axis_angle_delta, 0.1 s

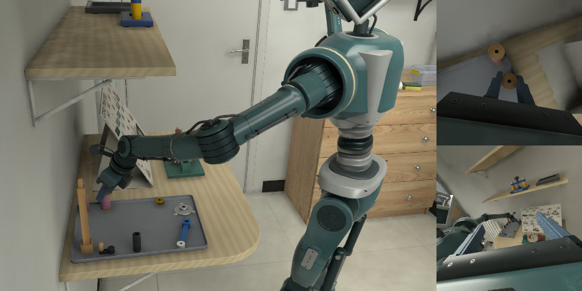R 355 -270 572, 27 96 -7, 95 -28 -12, 110. L 543 510 51, 49 10 -87, 21 -98 0, 30. Base. Camera -305 1224 729, 49 -76 -43, -83 -56 4

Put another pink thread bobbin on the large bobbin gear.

right position: 0.0 0.0 0.0
left position: -0.7 -1.3 2.5; rotation: 0.04 -0.26 -0.97 0.2; gripper: 0.0
base: 0.0 0.0 0.0
